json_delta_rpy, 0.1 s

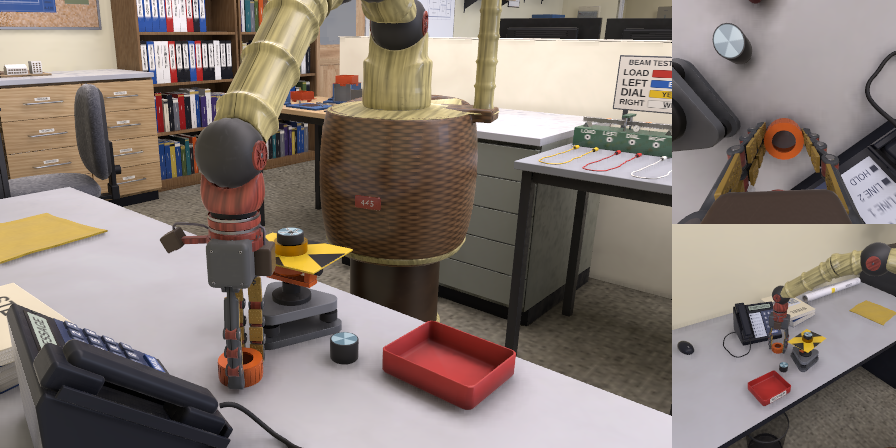R 808 68 25, -1 0 -100, 94 35 -1, 56. Camera 1400 479 441, -86 -40 -30, -42 91 0

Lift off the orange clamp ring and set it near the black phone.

{"arm": {"position": {"x": -0.7, "y": 0.5, "z": 0.0}, "grip": 0.52}}
